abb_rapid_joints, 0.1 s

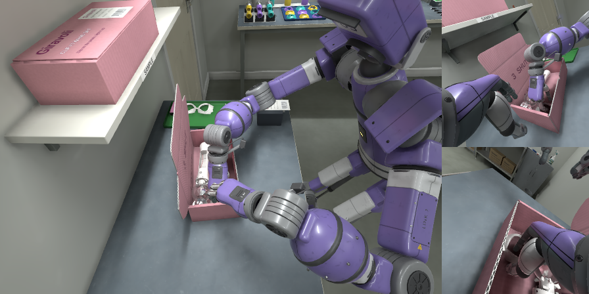R joints 88 9 -64 75 66 -73 -25, 526 88 821, -2 -14 -99, 17 98 -14, 19, tips 15 23 125, 15 71 125, 6 43 73, -10 41 65. L joints 56 52 -5 113 82 -76 -12, 505 225 985, 13 -24 -96, -70 66 -26, 60, tips 14 -9 124, 21 -84 125, 4 -84 125, -13 -85 122. Torso joints 389. Base. Camera 523 555 1552, 0 -69 -73, -100 7 -6
T_ROB_R: MoveAbsJ [88.0,8.8,-63.6,75.0,66.2,-73.0,-25.1], vmax, fine, tool0;
T_ROB_R: g_MoveTo 18.9;
T_ROB_R: Set_thumb [15.5,23.0,124.6];
T_ROB_R: Set_index [15.4,70.9,125.3];
T_ROB_R: Set_middle [6.4,42.9,72.6];
T_ROB_R: Set_ring [-9.9,40.5,65.0];
T_ROB_L: MoveAbsJ [56.5,51.7,-5.3,113.3,82.2,-75.7,-12.5], vmax, fine, tool0;
T_ROB_L: g_MoveTo 59.8;
T_ROB_L: Set_thumb [14.4,-9.2,123.9];
T_ROB_L: Set_index [21.3,-83.9,125.4];
T_ROB_L: Set_middle [4.1,-84.2,125.1];
T_ROB_L: Set_ring [-12.9,-84.6,122.0];
Set_torso [388.8];
Set_base [0.0,0.0,0.0];

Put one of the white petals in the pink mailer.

T_ROB_R: MoveAbsJ [88.2,8.8,-63.5,75.2,66.3,-73.3,-24.9], vmax, fine, tool0;
T_ROB_R: g_MoveTo 20.3;
T_ROB_R: Set_thumb [16.2,22.5,124.6];
T_ROB_R: Set_index [15.3,73.0,125.6];
T_ROB_R: Set_middle [6.3,43.2,74.3];
T_ROB_R: Set_ring [-9.9,40.5,65.9];
T_ROB_L: g_MoveTo 59.9;
T_ROB_L: Set_thumb [14.6,-9.0,123.9];
T_ROB_L: Set_index [21.2,-83.4,125.4];
T_ROB_L: Set_middle [4.1,-83.7,125.2];
T_ROB_L: Set_ring [-12.8,-84.0,122.1];
